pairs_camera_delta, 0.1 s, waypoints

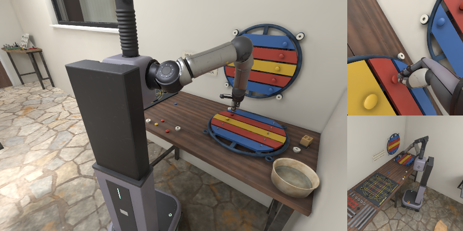R 373 -31 1062, 0 86 51, 41 -47 79, 0, tips 12 35 104, 20 40 105, 5 41 105, -8 35 51. Base. Camera 594, 0 -86 -51

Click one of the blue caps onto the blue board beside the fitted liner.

position x=-1 y=-2 z=-2 rotation rx=+0.2 ry=-0.2 rz=-0.2 thumb thumb_x=+1 thumb_y=+11 thumb_z=-4 index index_x=-2 index_y=-4 index_z=-2 middle middle_x=-1 middle_y=-5 middle_z=-3 ring ring_x=+0 ring_y=+1 ring_z=-2 | base forward=-1 left=+0 turn_left=+0.0
